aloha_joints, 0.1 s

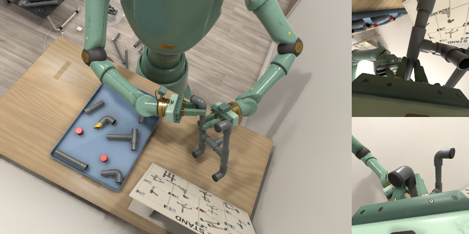R joints 43 12 -54 83 -48 41 -140, 486 127 222, 10 96 26, 87 -21 45, 25. L joints 42 55 -64 98 5 34 0, 519 142 160, 49 -87 8, 72 46 52, 20. Torso joints 291. Base. Camera 802 -47 921, -37 11 -92, -3 99 12
[0.740, 0.957, -1.120, 1.712, 0.092, 0.590, -0.001, 0.18, 0.758, 0.208, -0.938, 1.456, -0.839, 0.708, -2.452, 0.23, 0.291, 0.000, 0.000, 0.000]

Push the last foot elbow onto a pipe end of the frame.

[0.820, 0.968, -1.194, 1.686, 0.030, 0.632, 0.060, 0.00, 0.818, 0.214, -0.970, 1.410, -0.851, 0.792, -2.449, 0.00, 0.291, 0.000, 0.000, 0.000]
